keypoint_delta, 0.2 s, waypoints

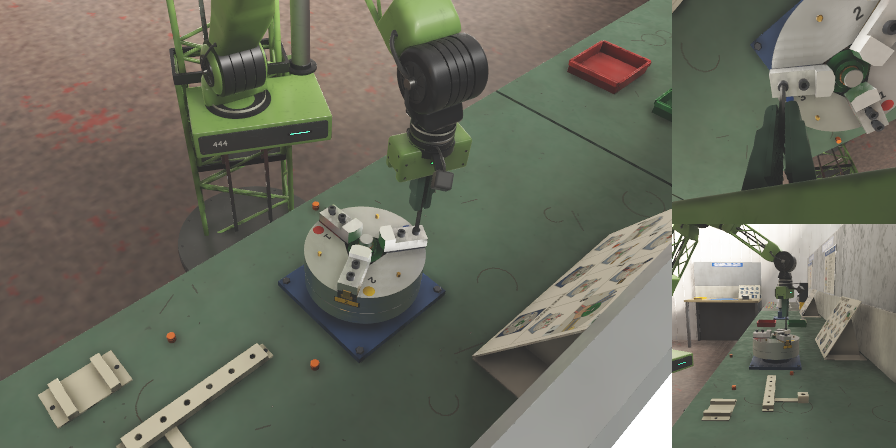R 147 652 670, 0 100 0, -94 0 -35, 5. Base. Camera 838, 2 72 70, 100 -2 0

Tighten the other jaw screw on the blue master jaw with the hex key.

R501500500496500492504500509 B500500500
